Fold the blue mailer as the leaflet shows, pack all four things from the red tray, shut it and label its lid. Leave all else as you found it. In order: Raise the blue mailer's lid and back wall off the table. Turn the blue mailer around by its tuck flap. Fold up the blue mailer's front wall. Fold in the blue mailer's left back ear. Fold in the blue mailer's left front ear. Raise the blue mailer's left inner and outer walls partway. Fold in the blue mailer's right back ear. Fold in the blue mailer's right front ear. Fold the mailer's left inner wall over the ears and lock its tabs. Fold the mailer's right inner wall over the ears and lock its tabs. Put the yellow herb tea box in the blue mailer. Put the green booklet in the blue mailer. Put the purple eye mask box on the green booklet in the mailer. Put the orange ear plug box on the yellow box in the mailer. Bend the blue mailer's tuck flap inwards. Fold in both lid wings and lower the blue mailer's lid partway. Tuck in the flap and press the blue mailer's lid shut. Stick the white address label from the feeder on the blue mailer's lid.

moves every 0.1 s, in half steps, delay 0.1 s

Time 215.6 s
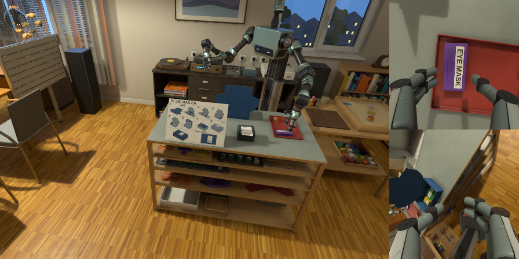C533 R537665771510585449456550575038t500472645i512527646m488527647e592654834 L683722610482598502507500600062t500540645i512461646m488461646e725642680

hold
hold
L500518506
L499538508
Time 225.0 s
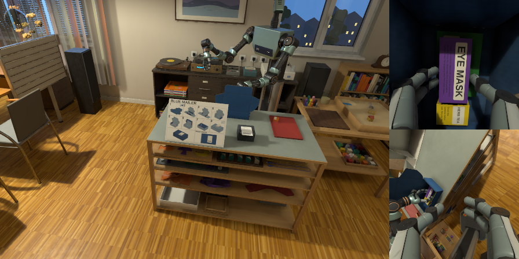C533 R536665771510585449456550575038t500472645i512527646m488527647e592654834 L593731687483599503518500598059t500539646i512462647m488463647e673667725

hold
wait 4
L502494501
L502488501
L502478501
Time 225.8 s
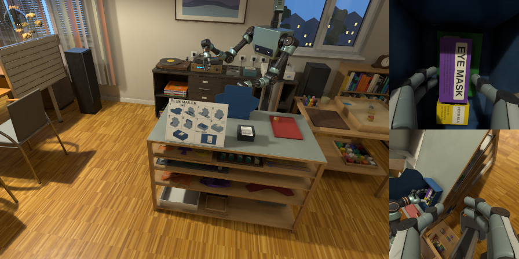C533 R536665771510585449456550575038t500472645i512527646m488527647e592654834 L593730687483599503518500598063t500541646i512460647m488460646e673667725

L502460501
L504448501
L504462501
L502486501
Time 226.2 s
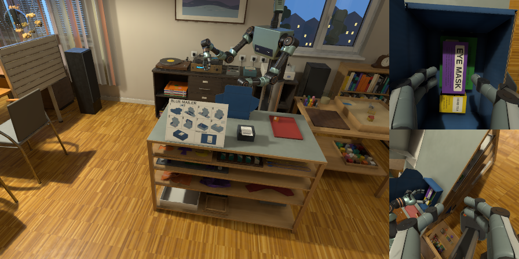C533 R536665772510585449456550575038t500472645i512527646m488527647e592654834 L594721687483598503518500598063t500541646i512460647m488460646e673668725

hold
hold
L502478501t500502500i500498500m500498500
L510460501498500499500
